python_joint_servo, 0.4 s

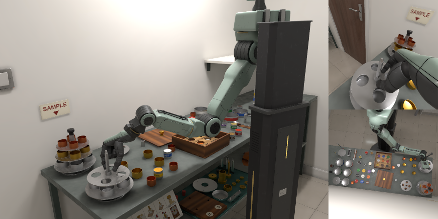R joints -93 32 83 -21 -78 64, 86 730 112, -23 32 -92, 83 56 -1, 17, tips 21 30 149, 20 79 150, 9 54 77, -14 52 68. Torso joints 634. Camera -950 967 657, 86 -42 -28, -44 -89 -4
arm.servo_j([-1.630, 0.560, 1.454, -0.368, -1.369, 1.126])
arm.gripper.move(0.017)
arm.move_thumb(0.021, 0.030, 0.149)
arm.move_index(0.020, 0.079, 0.150)
arm.move_middle(0.009, 0.054, 0.077)
arm.move_ring(-0.014, 0.052, 0.068)
torso.move(0.634)

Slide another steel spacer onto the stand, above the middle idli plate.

arm.servo_j([-1.515, 0.464, 1.699, -0.259, -1.464, 0.943])
arm.gripper.move(0.024)
arm.move_thumb(0.020, 0.026, 0.149)
arm.move_index(0.020, 0.086, 0.150)
arm.move_middle(0.008, 0.052, 0.089)
arm.move_ring(-0.014, 0.049, 0.079)
